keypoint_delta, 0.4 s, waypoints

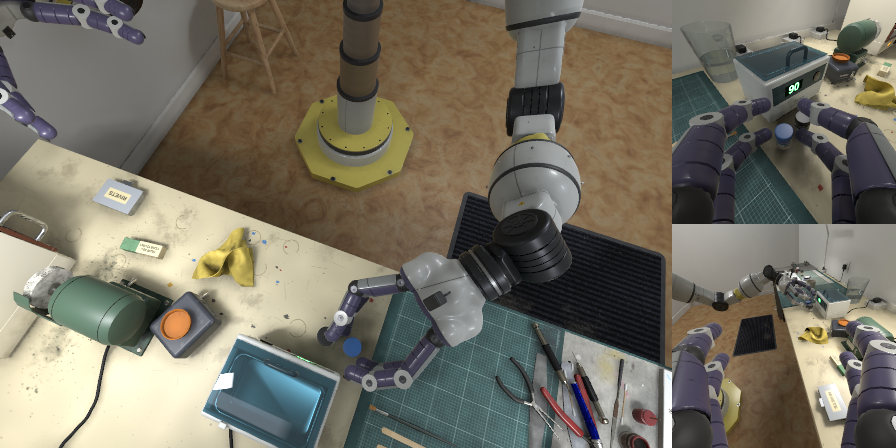R -434 407 452, 83 33 -44, -49 8 -87, 202, tips 29 -117 235, 29 116 235, -29 116 235, -29 -116 235. L 23 617 18, -80 42 -42, -47 0 89, 43, tips 29 34 235, 29 -34 234, -29 -34 234, -29 34 234. Camera 682, -1 92 38, 100 1 0

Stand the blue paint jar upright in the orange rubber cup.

R500500500 L500500500505500491496500509t500495500i500505500m500505500r500496500
